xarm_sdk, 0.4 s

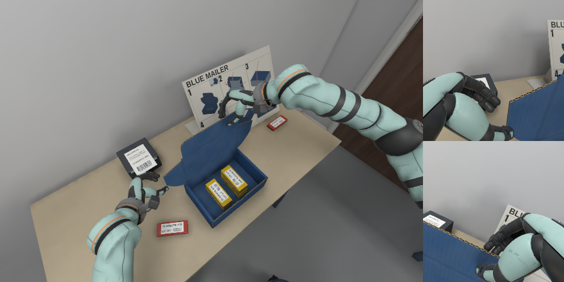R 672 -101 285, 13 42 -90, 99 -7 11, 19, tips 13 22 104, 18 53 105, 4 55 105. L 670 132 174, 6 -72 -70, -100 -9 0, 32, tips 13 -17 105, 18 -62 105, 4 -61 105. Base. Camera 389 160 695, 48 -36 -80, -61 -80 -1
right.set_servo_cartesian([671.6, -101.0, 285.0, 173.1, -25.4, 89.1])
right.set_gripper_position(201)
right.move_thumb(12.9, 22.4, 104.1)
right.move_index(17.9, 53.1, 105.3)
right.move_middle(3.7, 55.1, 104.9)
left.set_servo_cartesian([669.9, 131.9, 174.5, 180.0, -45.9, -85.0])
left.set_gripper_position(337)
left.move_thumb(12.7, -17.0, 104.6)
left.move_index(17.8, -61.8, 104.9)
left.move_middle(3.5, -61.3, 104.9)
base.move(0.0, 0.0, 0.0)

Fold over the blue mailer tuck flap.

right.set_servo_cartesian([671.4, -100.7, 282.4, 173.0, -25.8, 89.5])
right.set_gripper_position(86)
right.move_thumb(12.9, 27.5, 104.2)
right.move_index(17.9, 45.4, 105.4)
right.move_middle(3.7, 48.8, 105.0)
left.set_servo_cartesian([669.8, 132.1, 174.5, 179.9, -45.9, -84.9])
left.move_thumb(12.9, -17.0, 105.2)
left.move_middle(3.5, -61.6, 104.7)
base.move(-0.1, -0.1, 0.0)
